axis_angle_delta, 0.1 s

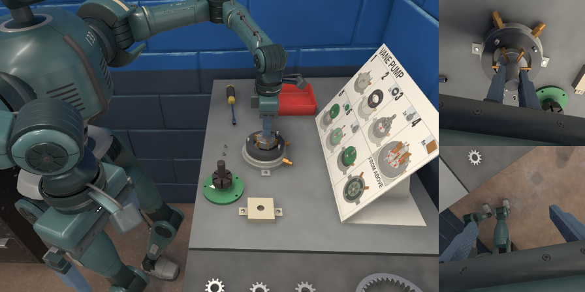R 386 -287 245, 0 0 -100, 0 -100 0, 110. L 486 227 104, 1 -1 -100, 28 -96 1, 19. Base. Camera 639 -440 636, -31 69 -66, 93 37 -6

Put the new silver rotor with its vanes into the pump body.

right position: 0.0 0.0 0.0
left position: 0.0 0.0 -0.3; rotation: -0.32 -0.74 0.59 0.1; gripper: 0.0
base: 0.0 0.0 0.0
